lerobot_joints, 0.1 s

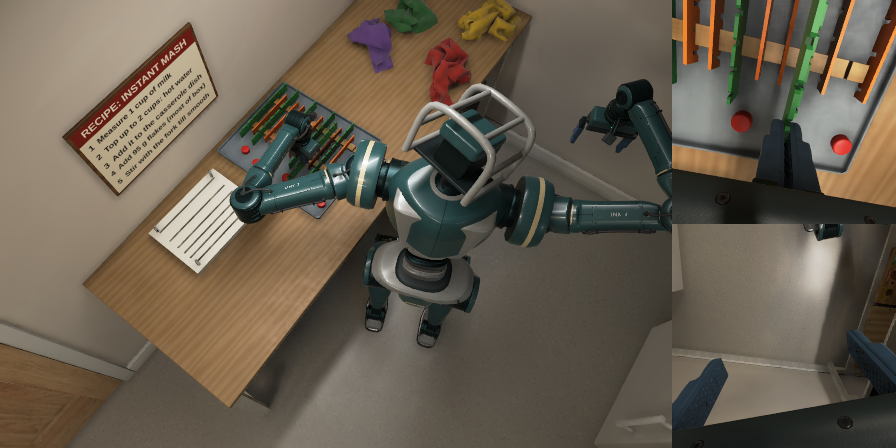R joints 7 116 17 117 124 -98 32, 313 -364 1161, 0 0 -100, 0 100 0, 110. L joints 97 124 -105 134 -99 86 -10, 193 457 919, 0 -1 -100, -36 -93 1, 3. Torso joints 400. Base. Camera -610 72 2379, 38 14 -91, 27 -96 -3
{"right_j1.pos": 6.6, "right_j2.pos": 115.7, "right_j3.pos": 17.0, "right_j4.pos": 116.9, "right_j5.pos": 123.9, "right_j6.pos": -97.9, "right_j7.pos": 31.7, "right_grip.pos": 100, "left_j1.pos": 97.2, "left_j2.pos": 123.7, "left_j3.pos": -105.3, "left_j4.pos": 134.1, "left_j5.pos": -98.7, "left_j6.pos": 86.2, "left_j7.pos": -9.8, "left_grip.pos": 3, "t1.pos": 400.4, "forward.pos": 0.0, "left.pos": 0.0, "turn_left.pos": 0.0}

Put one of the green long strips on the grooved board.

{"right_j1.pos": 6.7, "right_j2.pos": 115.5, "right_j3.pos": 16.9, "right_j4.pos": 117.0, "right_j5.pos": 123.7, "right_j6.pos": -97.8, "right_j7.pos": 31.8, "right_grip.pos": 100, "left_j1.pos": 95.7, "left_j2.pos": 135.0, "left_j3.pos": -103.5, "left_j4.pos": 134.0, "left_j5.pos": -99.2, "left_j6.pos": 86.4, "left_j7.pos": -21.2, "left_grip.pos": 0, "t1.pos": 401.5, "forward.pos": -0.1, "left.pos": 0.0, "turn_left.pos": 0.0}
